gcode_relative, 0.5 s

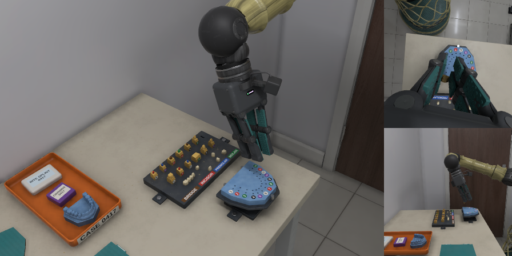R 611 -213 117, -25 30 -92, 76 65 0, 15. Base. Camera 687 355 635, 6 -77 -63, -100 -3 -6

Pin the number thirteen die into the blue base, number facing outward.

G91 G1 X-3.1 Y4.8 Z-10.3 A0.0 B-0.1 C2.4 S9.7
